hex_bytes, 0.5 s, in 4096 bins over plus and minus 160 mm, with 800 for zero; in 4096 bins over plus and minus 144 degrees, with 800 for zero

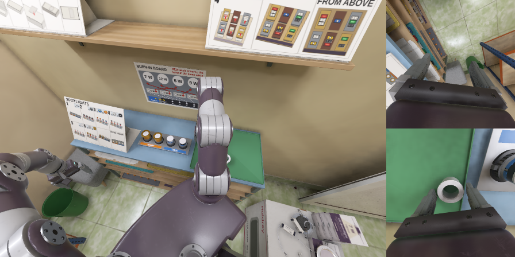R 59 776 495, 0 100 0, -100 0 0, 72. L -569 689 210, 0 100 0, -74 0 -67, 94. Base. Head -42 53. Camera 819, 0 80 60, 100 0 0

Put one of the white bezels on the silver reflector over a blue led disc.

8028027D9800801800758800800800800800800000800800800800800
